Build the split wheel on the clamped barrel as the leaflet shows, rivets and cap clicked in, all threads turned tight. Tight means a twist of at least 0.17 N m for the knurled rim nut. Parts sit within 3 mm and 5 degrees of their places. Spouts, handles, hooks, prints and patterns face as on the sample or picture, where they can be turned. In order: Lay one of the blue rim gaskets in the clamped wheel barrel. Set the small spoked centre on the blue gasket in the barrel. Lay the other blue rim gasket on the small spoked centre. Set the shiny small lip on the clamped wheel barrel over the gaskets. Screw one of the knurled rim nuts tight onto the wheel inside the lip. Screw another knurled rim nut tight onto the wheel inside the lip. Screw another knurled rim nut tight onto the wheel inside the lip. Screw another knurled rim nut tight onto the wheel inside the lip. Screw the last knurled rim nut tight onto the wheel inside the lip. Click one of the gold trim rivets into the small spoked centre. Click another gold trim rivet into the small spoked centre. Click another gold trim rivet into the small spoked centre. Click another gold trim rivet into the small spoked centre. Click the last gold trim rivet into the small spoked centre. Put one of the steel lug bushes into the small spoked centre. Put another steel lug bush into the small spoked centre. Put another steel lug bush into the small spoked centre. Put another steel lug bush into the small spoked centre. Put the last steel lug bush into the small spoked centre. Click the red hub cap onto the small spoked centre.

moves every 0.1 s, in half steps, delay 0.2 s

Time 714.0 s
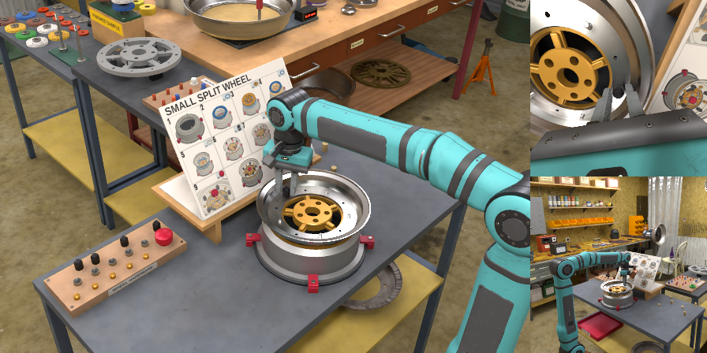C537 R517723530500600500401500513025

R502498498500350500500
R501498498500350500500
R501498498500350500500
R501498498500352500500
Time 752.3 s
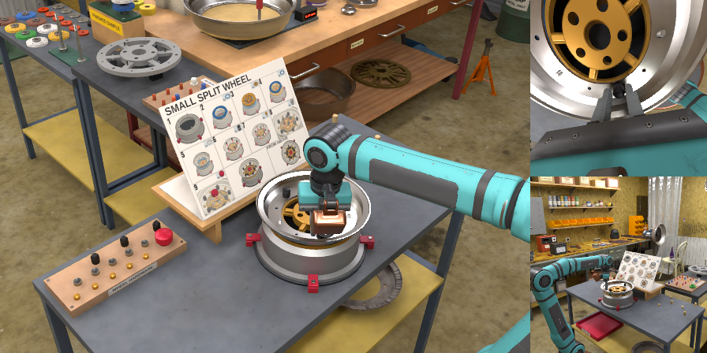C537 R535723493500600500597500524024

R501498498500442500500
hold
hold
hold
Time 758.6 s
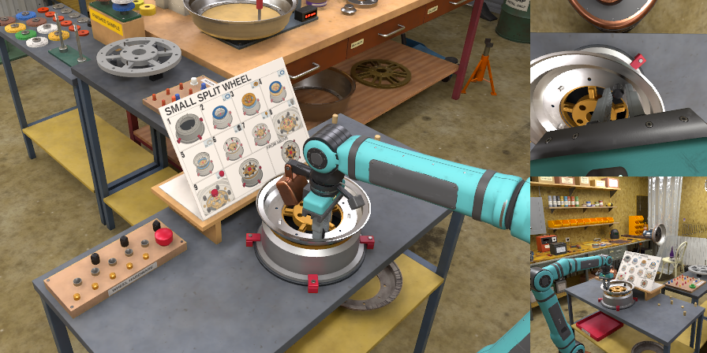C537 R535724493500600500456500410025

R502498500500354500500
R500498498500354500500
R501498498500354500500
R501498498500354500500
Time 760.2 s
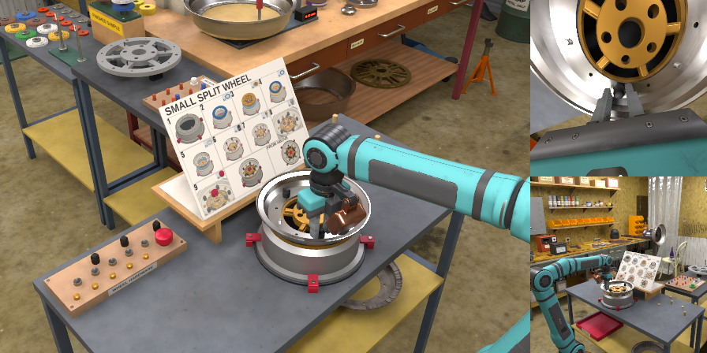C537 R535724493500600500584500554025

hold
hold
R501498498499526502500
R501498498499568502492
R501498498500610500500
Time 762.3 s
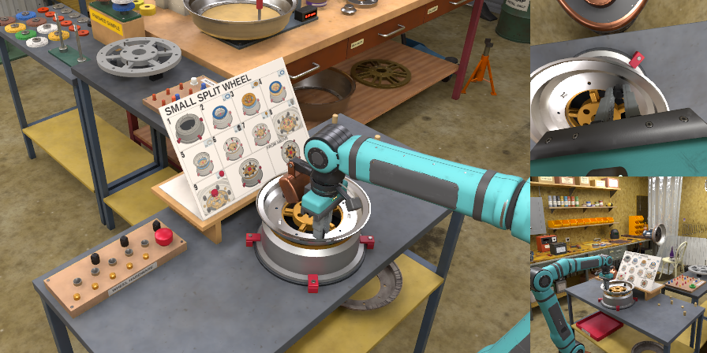C537 R536724493500600500422500437017

R500500500500646500500
R500500500500646500500
R500500500500646500500
R500500500500646500500
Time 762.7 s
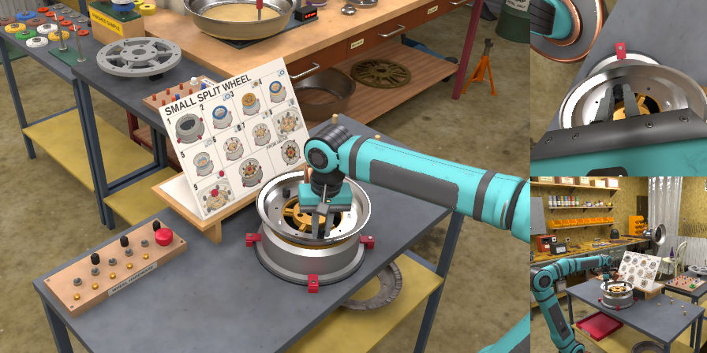C537 R535724493500600500400500503017

R500500500500648500500
R502498499500482500500
hold
hold
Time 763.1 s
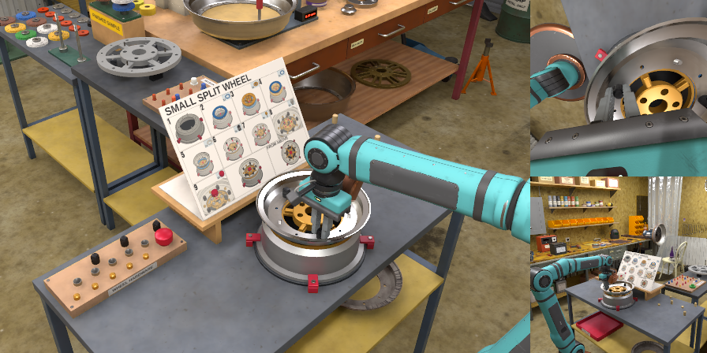C537 R535724493499600500433500574017

hold
hold
R502498499501506502500
R502498499501522502500
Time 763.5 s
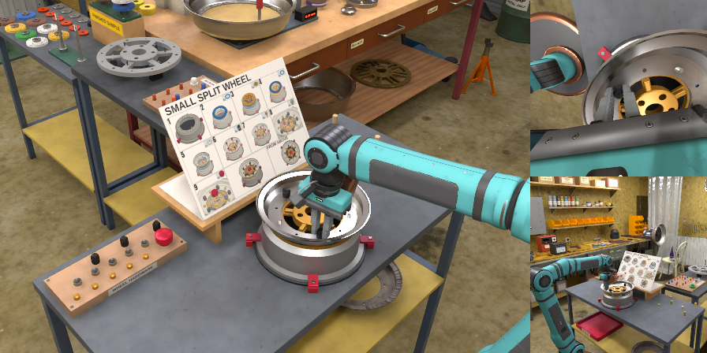C537 R535724493500600500417500555017

R502498499501536502500
R502498499500540500500
R502498499500530500500
R502498499500518500500
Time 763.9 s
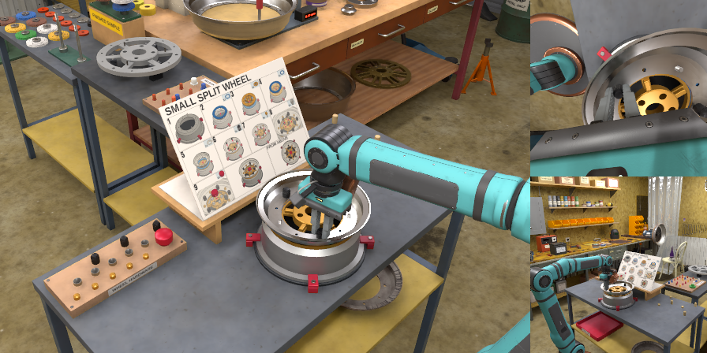C537 R535724493499600500422500563017

hold
hold
hold
R501498499500504500510
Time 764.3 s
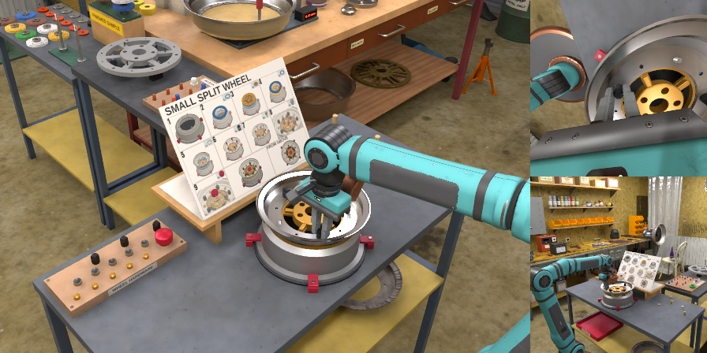C537 R535724493499600500428500570017

hold
hold
hold
R501494499
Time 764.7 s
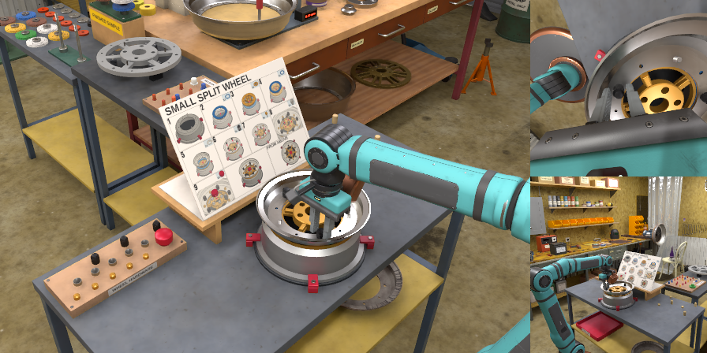C537 R535724493499600500429500571027

R497478497
R490456499500498500500
R466434497501492501500
R438426497501482501500
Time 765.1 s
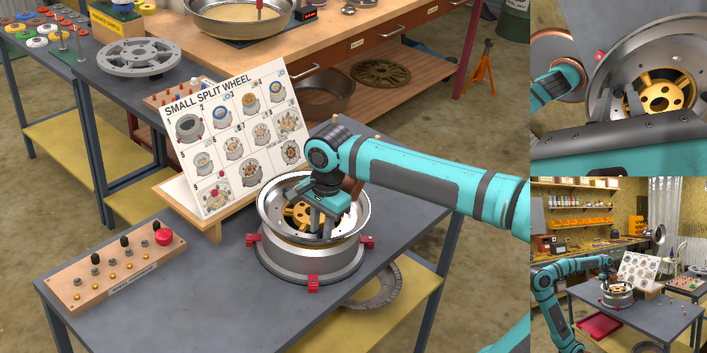C537 R535722493499600500430500571027

R401434497500460500500
R371452497501438499500
R350474496502418499500
R340492495500408500500
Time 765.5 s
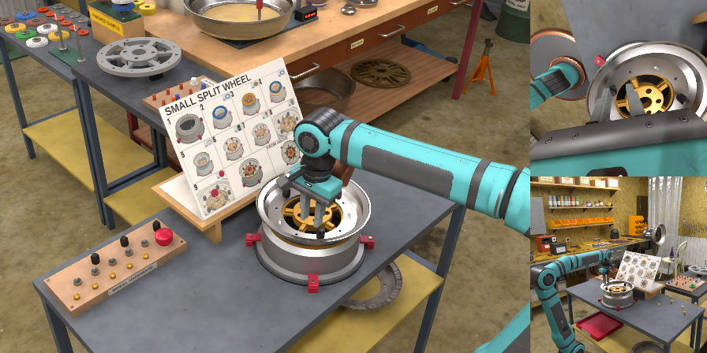C537 R525711493499600500421499562027

R335504494500402500500
R335510494500400500500
R335512495500400502500
R335512494500400502503
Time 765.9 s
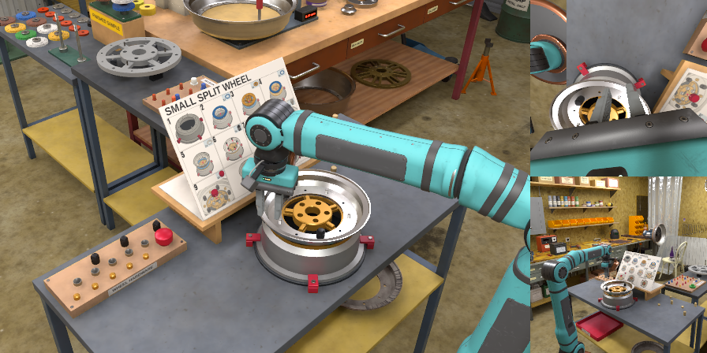C537 R499710493500600500401500516027

R336512495500400502500
R336512495500398502500
R336512497500398500500
R337512498500398500500
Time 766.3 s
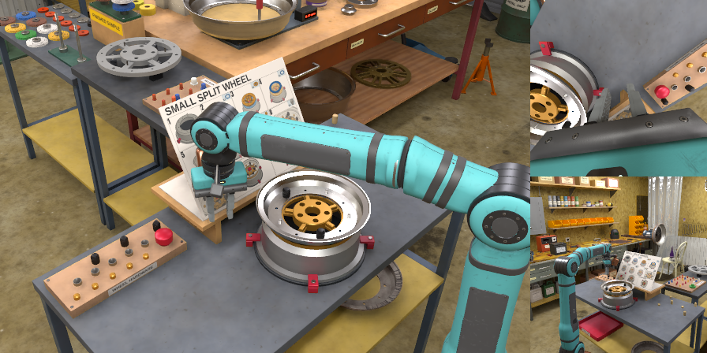C537 R472712492500600501408500461030

R336512497500398500500
R337512497499400501500
R338516496498400501500
R340522496498400501500
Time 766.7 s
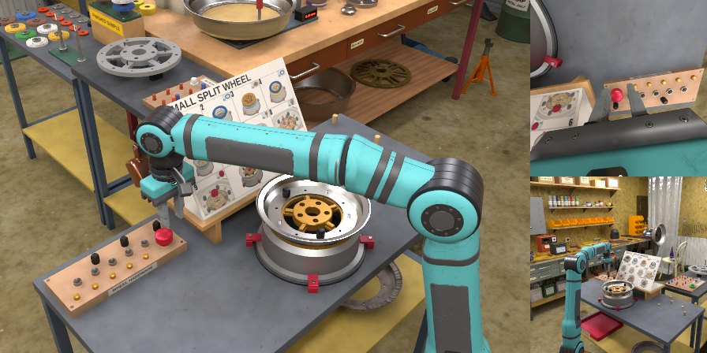C537 R446714492501600501444501417030

R348538498500402500500
R359554497500406500500
R385576498500418502500
R412590498500434502500
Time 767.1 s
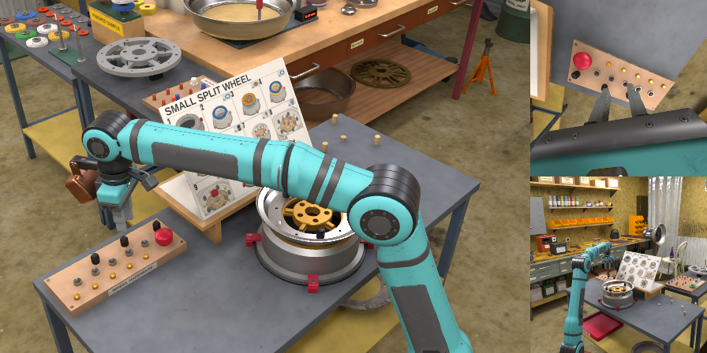C537 R420719491501600500496501400030

R446588498500456502500
R471576499500476500500
R490548499
R498524499499496502500
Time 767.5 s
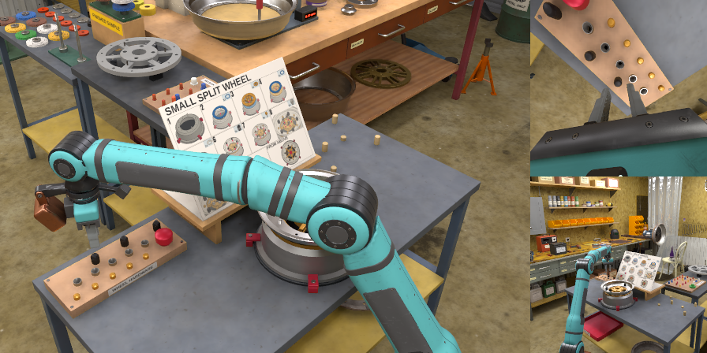C537 R406731491500600501529500404030

hold
hold
hold
R504510501
